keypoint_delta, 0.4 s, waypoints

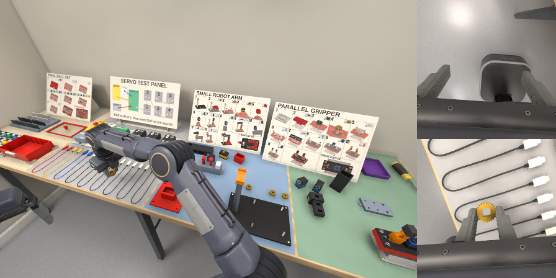R -418 549 492, -24 96 14, 50 0 86, 28. L -470 435 190, 0 100 0, 80 0 59, 110. Base. Head -36 37. Camera 620, 0 60 80, 100 0 0

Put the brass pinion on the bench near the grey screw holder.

R564468488515500529489500480 L500500500500500501500500501
